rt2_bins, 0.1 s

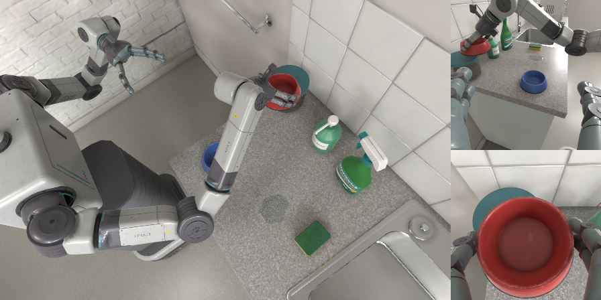R 785 -205 178, 72 4 -69, 6 -100 0, 111, tips 0 -66 146, 12 59 147, -12 65 146. L 451 68 273, 30 -91 -28, -95 -30 -2, 126, tips 0 75 145, 12 -74 147, -12 -74 147. Camera 461 -587 891, 8 40 -91, 82 -54 -17

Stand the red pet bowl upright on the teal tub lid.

0 140 135 124 128 128 131 61 128 128 128 128 128 128 128 128 128 128 128 128 128 128 128 0 128 128 128 128 128 128 128 128 128
